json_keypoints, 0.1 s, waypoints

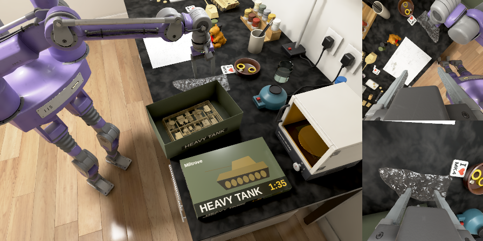R 528 353 826, 8 6 -100, 77 63 10, 60. L 328 427 1160, 0 0 -100, 0 -100 0, 80. Camera 834 -322 1501, -33 50 -80, 87 48 -5
{"right": {"points": [519.1, 345.6, 945.6, 497.5, 327.9, 822.2, 559.2, 378.3, 830.1]}, "left": {"points": [327.5, 426.8, 1279.8, 327.6, 377.0, 1159.8, 327.6, 477.0, 1159.9]}}

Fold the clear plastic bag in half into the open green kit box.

{"right": {"points": [518.5, 345.2, 945.8, 497.8, 328.5, 822.5, 558.4, 377.3, 830.5]}, "left": {"points": [327.5, 427.0, 1280.3, 327.6, 377.0, 1160.3, 327.5, 477.0, 1160.3]}}
